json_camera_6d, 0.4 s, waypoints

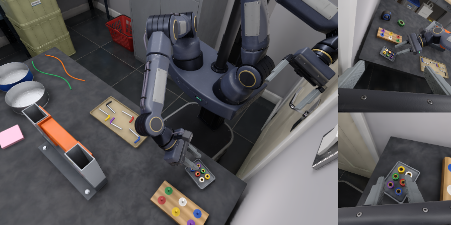R 92 168 688, 67 59 45, -28 76 -58, 36. L 339 -60 584, -68 72 13, -73 -68 -1, 110. Camera 1523, 6 -59 -80
{"right": {"position": [0.092, 0.168, 0.688], "rotation": [0.682, -0.265, -0.681, -0.282, 0.764, -0.580], "gripper": 0.036}, "left": {"position": [0.339, -0.060, 0.584], "rotation": [-0.084, 0.098, -0.992, -0.730, -0.683, -0.006], "gripper": 0.110}}

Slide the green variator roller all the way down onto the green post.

{"right": {"position": [0.093, 0.170, 0.690], "rotation": [0.682, -0.266, -0.682, -0.286, 0.761, -0.583], "gripper": 0.036}, "left": {"position": [0.339, -0.060, 0.584], "rotation": [-0.084, 0.097, -0.992, -0.730, -0.683, -0.005], "gripper": 0.110}}
